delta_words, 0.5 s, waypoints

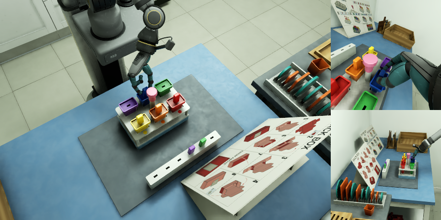R -57 621 438, 26 89 -37, -82 1 -57, 14, tips 13 21 104, 13 58 105, 5 37 59. Base. Camera 785, 1 87 50, 100 -2 0

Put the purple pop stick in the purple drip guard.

R right 4 up 32 near 4 tipaway 0 open 2t500498500i500500500m500500503 B499500500
